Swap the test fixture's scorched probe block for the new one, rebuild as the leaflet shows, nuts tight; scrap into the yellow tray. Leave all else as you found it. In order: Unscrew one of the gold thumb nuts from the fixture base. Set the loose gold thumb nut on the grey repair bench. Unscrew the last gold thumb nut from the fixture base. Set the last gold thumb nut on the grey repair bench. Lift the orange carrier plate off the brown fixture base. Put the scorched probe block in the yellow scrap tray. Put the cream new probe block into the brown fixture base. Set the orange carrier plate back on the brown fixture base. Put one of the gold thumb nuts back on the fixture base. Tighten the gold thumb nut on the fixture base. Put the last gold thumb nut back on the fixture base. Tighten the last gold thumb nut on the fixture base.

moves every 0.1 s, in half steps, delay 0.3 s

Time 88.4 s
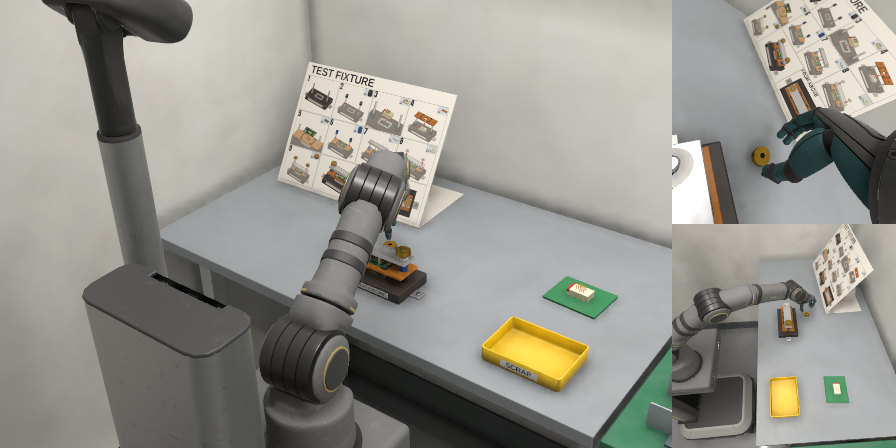C530 R516721627500600500518500598040t513513605i520565605m506565605e502648527

R501456467500548500500
R502464461500548500500
R507470456500548500500
R508478451500548500500
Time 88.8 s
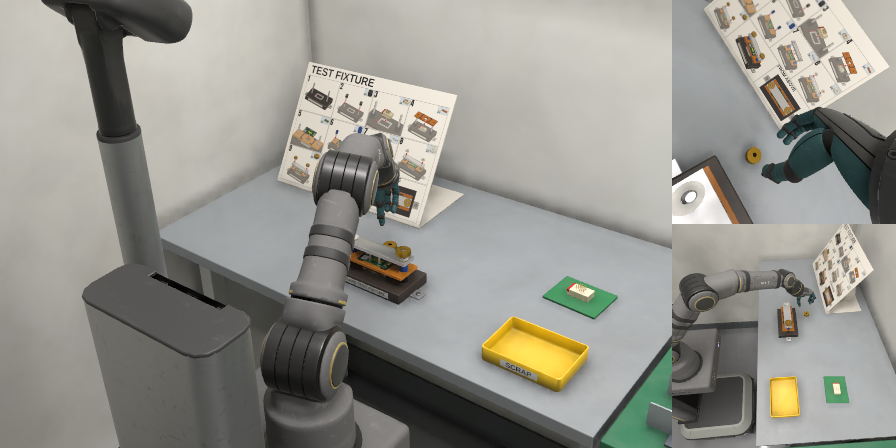C530 R514712624500600500543500590040t513513605i520565605m506565605e493641524

R511484448500548500500
R513490446500548498500
R514494444500548498500
R518498439498546498500
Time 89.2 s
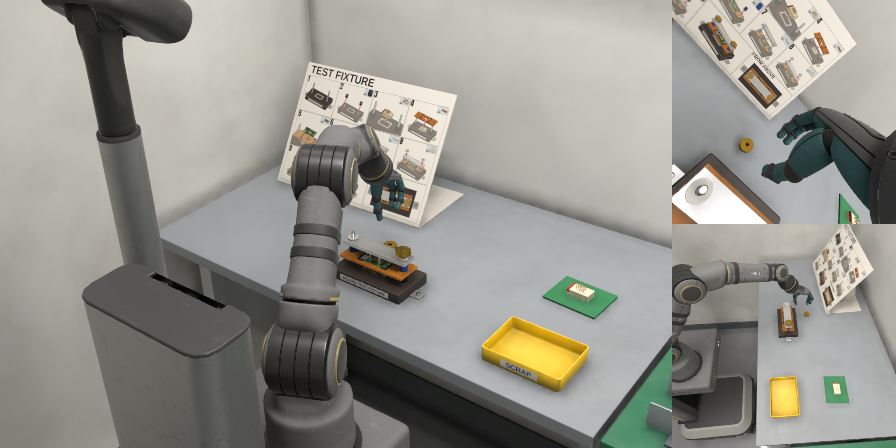C530 R515707618500600500562500578040t513513605i520565605m506565605e488638521

R520500430498546500500
R522502422498544500500
R521512418500534500500
R520522420500520500500
